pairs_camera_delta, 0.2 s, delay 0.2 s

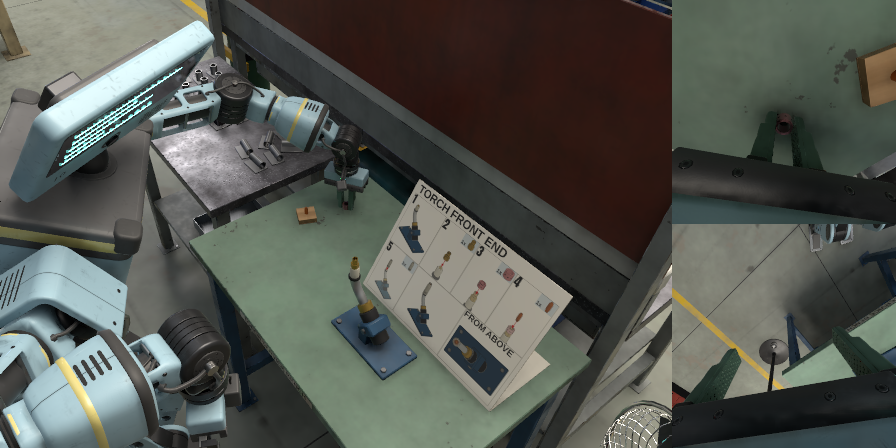R -176 301 849, 0 72 69, -17 -68 71, 110. L 28 -57 1610, 1 73 68, -93 -26 28, 19. Base. Camera 1090, 0 -72 -69

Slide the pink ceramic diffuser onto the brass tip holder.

R: position x=+0 y=+0 z=+0 | L: position x=+2 y=-15 z=-64 rotation rx=+0.0 ry=-3.9 rz=-3.9 grip=-17 | base forward=+0 left=+0 turn_left=+0.0
